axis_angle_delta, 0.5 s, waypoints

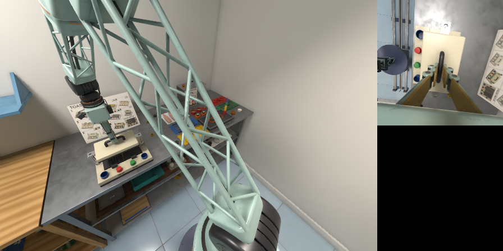R 742 228 196, 0 0 -100, 100 -1 0, 14. Base. Camera 50 161 743, 63 -44 -64, -57 -82 0

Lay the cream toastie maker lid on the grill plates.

position: -0.1 0.0 -1.1; rotation: -0.25 0.97 -0.01 0.4; gripper: 0.8
base: 0.0 0.0 0.0
